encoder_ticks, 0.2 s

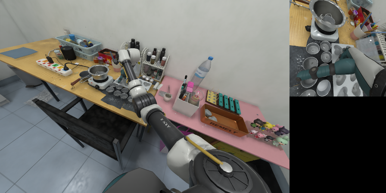R joints 73 14 55 13 -93 -4, 692 -346 79, -26 6 -96, 97 -3 -26, 96, tips 95 -23 82, 20 42 63, 3 137 116, -12 104 123, -21 37 55. Torso joints 172. Base. Head -38 36. Camera 169 -56 543, 49 -50 -72, -60 -79 13
2875,2204,2668,2191,986,1998,96,95,-23,82,20,42,63,3,137,116,-12,104,123,-21,37,55,172,0,0,2048,1617,2458

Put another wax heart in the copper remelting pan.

2841,2276,2784,2264,912,1977,96,95,-23,83,20,41,64,7,139,113,-13,99,124,-21,37,55,172,0,0,2048,1617,2457
